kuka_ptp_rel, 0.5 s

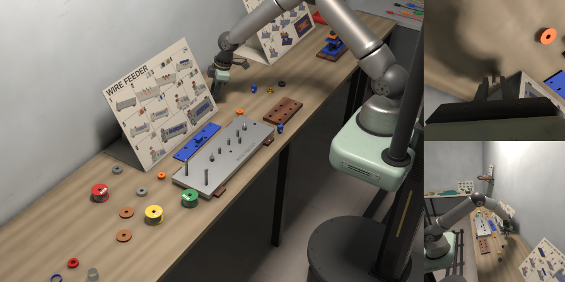R joints 7 48 21 91 -12 33 -29, 646 110 34, 17 17 -97, -71 71 0, 26. Torso joints 501. Base. Camera -333 1532 1201, 44 -64 -63, -82 -57 0

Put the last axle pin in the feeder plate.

GRIP(0.0)
